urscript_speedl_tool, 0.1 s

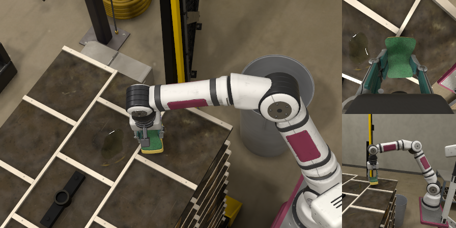R -157 1437 702, 1 100 9, 100 -1 1, 48. Camera 2621, -6 88 47, 100 7 0

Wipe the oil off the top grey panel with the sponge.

speedl(in_tool([0.044, -0.100, 0.013, 0.12, 0.02, -0.66]), a=5)
rq_move(158)
